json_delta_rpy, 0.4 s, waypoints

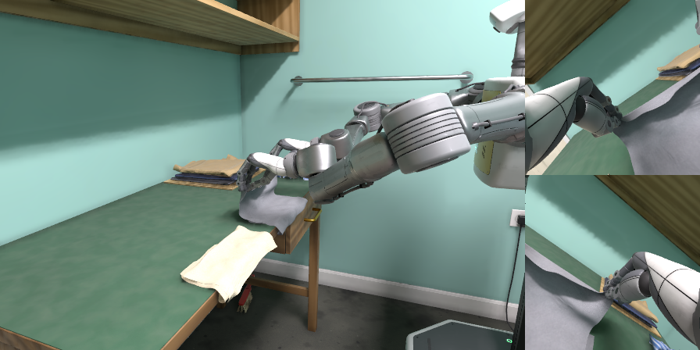R 735 72 907, 63 3 -78, 78 3 63, 0, tips 18 50 135, 27 58 137, 7 54 135, -12 51 131. L 733 297 904, 63 -2 -78, -77 2 -63, 0, tips 17 -43 133, 26 -54 136, 6 -48 134, -11 -51 131. Base. Camera 335 1139 1171, 37 -90 -25, -93 -38 -1

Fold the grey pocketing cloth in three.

{"right": {"position": {"x": -26.1, "y": 0.4, "z": -21.8}, "rotation": {"roll": 0.3, "pitch": -4.6, "yaw": 0.1}, "thumb": {"thumb_x": 5.8, "thumb_y": 43.7, "thumb_z": -26.7}, "index": {"index_x": -9.1, "index_y": -30.0, "index_z": -15.3}, "middle": {"middle_x": -1.9, "middle_y": -12.8, "middle_z": -7.4}}, "left": {"position": {"x": -25.1, "y": -0.6, "z": -21.0}, "rotation": {"roll": -0.3, "pitch": -4.6, "yaw": 0.0}, "thumb": {"thumb_x": 4.9, "thumb_y": -38.4, "thumb_z": -22.0}, "index": {"index_x": -9.4, "index_y": 26.4, "index_z": -14.1}, "middle": {"middle_x": -1.3, "middle_y": 10.2, "middle_z": -6.3}, "ring": {"ring_x": 0.1, "ring_y": 0.1, "ring_z": 0.3}}}
